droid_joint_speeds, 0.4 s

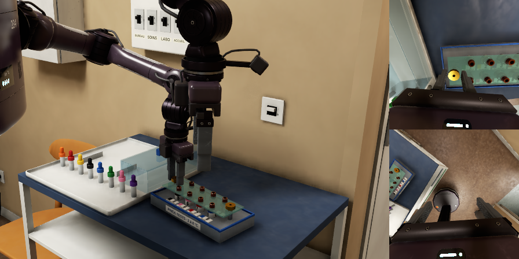R joints 135 33 -130 99 -72 34 148, 504 -200 355, 0 0 -100, 0 -100 0, 110. L joints 63 55 -82 89 -76 -15 153, 470 302 74, 0 1 -100, 53 -85 -1, 34. Torso joints 893. Base. Camera 452 -897 620, 6 95 -31, 100 -5 2

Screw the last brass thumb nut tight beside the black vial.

[0.00, 0.00, 0.00, 0.00, 0.00, 0.00, 0.00, 0.00, 0.00, 0.00, 0.00, 0.00, 0.00, 0.00, 0.02, 1.00, 0.000, 0.000, 0.000, 0.000]
